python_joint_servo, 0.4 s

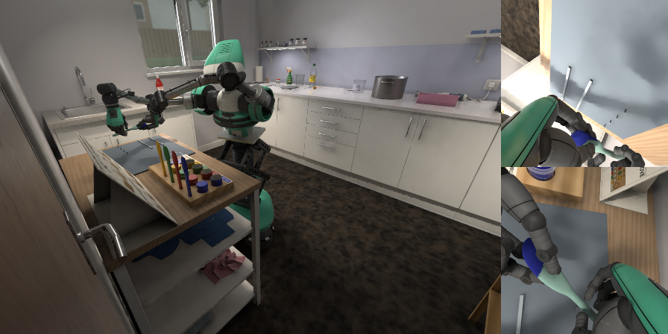R joints 100 50 -61 70 83 -110 -21, 554 -354 988, -42 -30 -85, 64 57 -52, 8, tips 18 30 106, 18 64 108, 6 43 74, -9 40 64, -21 39 58. L joints 144 -12 -130 70 -164 -39 173, 517 -283 1017, 47 -83 -31, 70 14 70, 0, tips 15 -38 124, 23 -52 126, 6 -52 125, -10 -42 56, -22 -42 51. Torso joints 168. Base. Camera 1234 761 1347, -78 -43 -46, -47 88 -3
right.servo_j([1.742, 0.870, -1.064, 1.221, 1.457, -1.917, -0.366])
right.gripper.move(0.008)
right.move_thumb(0.018, 0.030, 0.106)
right.move_index(0.018, 0.064, 0.108)
right.move_middle(0.006, 0.043, 0.074)
right.move_ring(-0.009, 0.040, 0.064)
right.move_little(-0.021, 0.039, 0.058)
left.servo_j([2.516, -0.214, -2.271, 1.226, -2.860, -0.678, 3.015])
left.gripper.move(0.000)
left.move_thumb(0.015, -0.038, 0.124)
left.move_index(0.023, -0.052, 0.126)
left.move_middle(0.006, -0.052, 0.125)
left.move_ring(-0.010, -0.042, 0.056)
left.move_little(-0.022, -0.042, 0.051)
torso.move(0.168)
base.move(0.000, 0.000, 0.000)

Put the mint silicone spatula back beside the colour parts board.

right.servo_j([1.734, 0.877, -1.063, 1.230, 1.458, -1.912, -0.366])
right.move_middle(0.006, 0.043, 0.073)
right.move_ring(-0.009, 0.040, 0.066)
right.move_little(-0.021, 0.039, 0.060)
left.servo_j([2.516, -0.213, -2.270, 1.227, -2.860, -0.677, 3.014])
left.move_thumb(0.017, -0.056, 0.117)
left.move_index(0.022, -0.042, 0.122)
left.move_middle(0.006, -0.044, 0.121)
left.move_ring(-0.010, -0.042, 0.057)
base.move(0.000, 0.000, 0.001)
